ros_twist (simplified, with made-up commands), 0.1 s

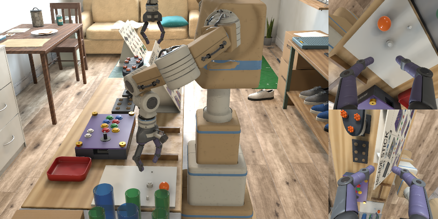R 301 -314 331, 0 0 -100, -99 -14 0, 38, tips 0 -27 146, 0 27 147. L 270 384 85, 0 0 -100, 63 78 0, 48, tips 0 36 146, 0 -28 146. Base. Camera 157 1364 749, 5 -90 -43, -100 -5 -2

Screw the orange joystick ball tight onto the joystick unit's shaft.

right_twist: {linear: {x: 0.000, y: 0.000, z: 0.000}, angular: {x: 0.00, y: 0.00, z: 0.00}}
right_gripper: {position: 0.038}
right_thumb: {thumb_x: 0.000, thumb_y: 0.000, thumb_z: 0.000}
right_index: {index_x: 0.000, index_y: 0.000, index_z: 0.000}
left_twist: {linear: {x: -0.106, y: 0.116, z: -0.018}, angular: {x: -0.02, y: -0.02, z: 0.23}}
left_gripper: {position: 0.049}
left_thumb: {thumb_x: 0.000, thumb_y: 0.000, thumb_z: 0.000}
left_index: {index_x: 0.000, index_y: -0.044, index_z: 0.007}
cmd_vel: {linear: {x: 0.000, y: 0.000}, angular: {z: 0.00}}
